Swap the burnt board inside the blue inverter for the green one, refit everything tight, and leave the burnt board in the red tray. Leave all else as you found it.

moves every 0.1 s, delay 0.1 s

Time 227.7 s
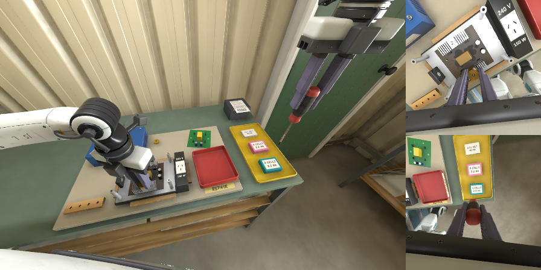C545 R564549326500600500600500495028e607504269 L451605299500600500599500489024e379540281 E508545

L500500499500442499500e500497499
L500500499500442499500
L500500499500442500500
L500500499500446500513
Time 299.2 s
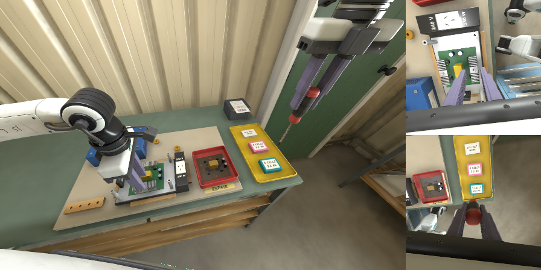C545 R564549326500600500600500495028e607504269 L452598300501600501524501403034e378537281 E508545

L496488538499467500500
L495495549500456501503e510494511
L495499554500452501500
L494500556501450500505
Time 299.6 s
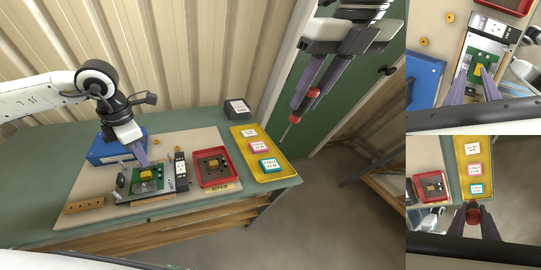C545 R564549326500600500600500495028e607504269 L450593317500600499571500429034e381534285 E508545

L494500557501449500500
L494500557501450501500
L494501556501450501500
L495505549502456501504
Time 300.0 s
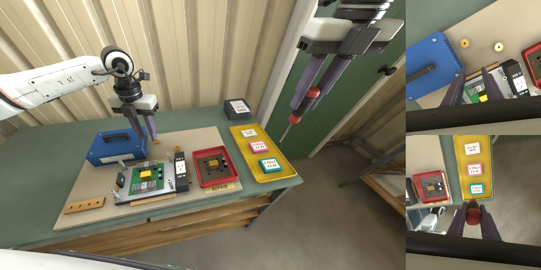C545 R564549326500600500600500495028e607504269 L447593345500600499600500508039e392534295 E508545

L495512537502467500500
L497520523501480500500
L499526511501491500500
L499529504502497501500
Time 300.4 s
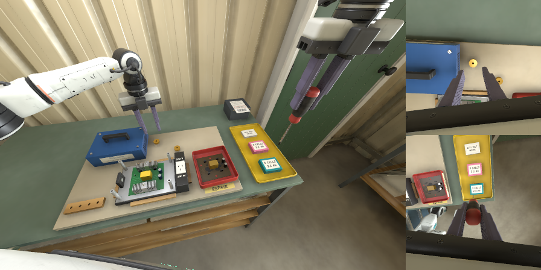C545 R564549326500600500600500495028e607504269 L446599356500600499591500541043e398536298 E508545

L499530501
L500523500
hold
L500502500
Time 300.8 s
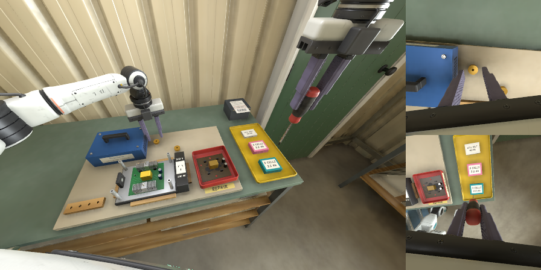C545 R564549326500600500600500495028e607504269 L445610356500600500591500542043e398541298 E508545

hold
hold
L499508500e500500500
L499516500e500502500
L499517499
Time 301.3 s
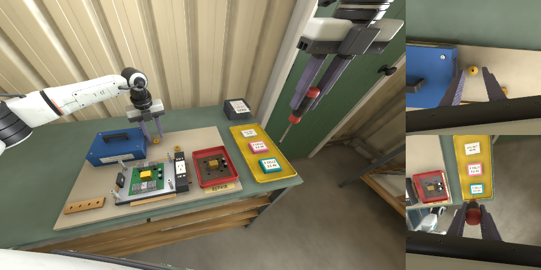C545 R564549326500600500600500495028e607504269 L445612356500600500591500542043e398541298 E508545

L500514500
L500508500
hold
hold
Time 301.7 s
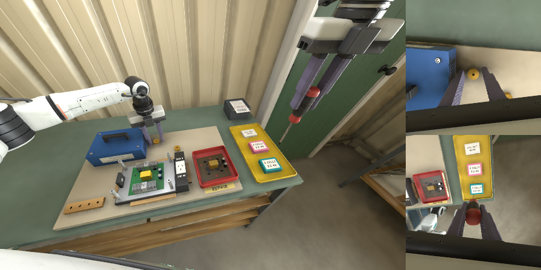C545 R564549326500600500600500495028e607504269 L445618356500600500591500542043e398543298 E508545

L500500500499500500460
L500500500499500500460
L500500500500500500460
L500500500501500500466
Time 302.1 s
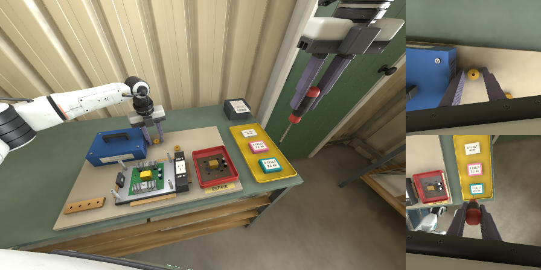C545 R564549326500600500600500495028e607504269 L445618356500600499591501542034e398543298 E508545

hold
hold
hold
hold
L500483500
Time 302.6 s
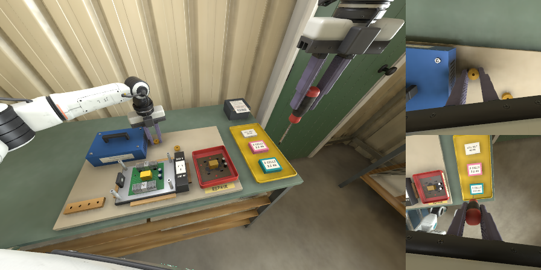C545 R564549326500600500600500495028e607504269 L445618356500600500591500542026e398543298 E508545

L500465500
L500458500
L500461498499499500500
L501465494499495500500
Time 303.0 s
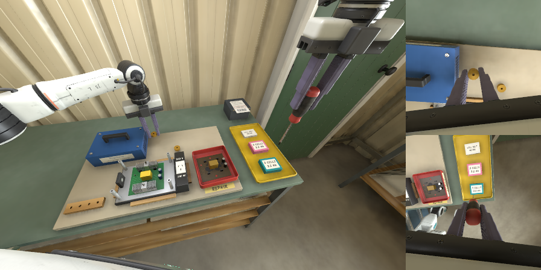C545 R564549326500600500600500495028e607504269 L445603356500600501591500542026e397538298 E508545

L501471485499488500500
L501482468500474500500
L502492453500461500500
L503498445499454499500
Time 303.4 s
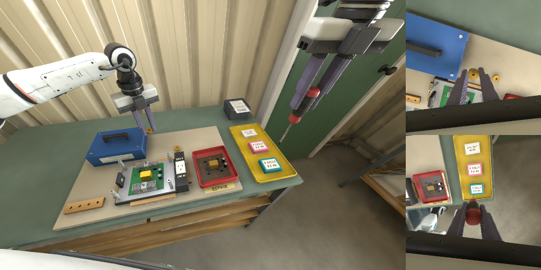C545 R564549326500600500600500495028e607504269 L446593346500600501574500567026e393534295 E508545

L504500444498453499500
L503504450498459500500e483497483
L502508460498467500500e486499486
L502513477499480499500
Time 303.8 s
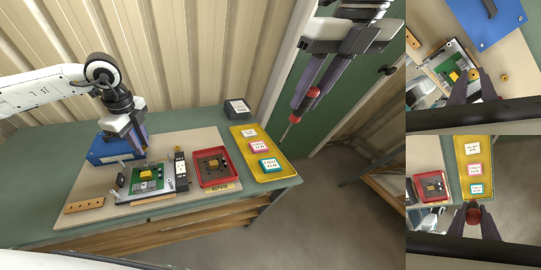C545 R564549326500600500600500495028e607504269 L447593324500600501519499598026e383534286 E508545

L501516491499493500500
L500511498
L500504500
hold
